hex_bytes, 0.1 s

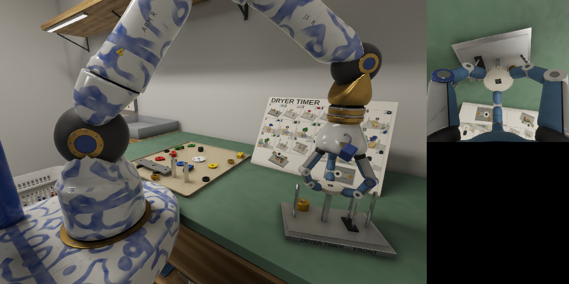R 254 219 376, 1 100 1, -57 -1 82, 46, tips 0 -31 133, 27 15 132, -28 15 133. Base. Camera 320, 0 29 96, 100 0 0

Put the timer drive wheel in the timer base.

80380281D800800800C88800800800800800800800800800800800800
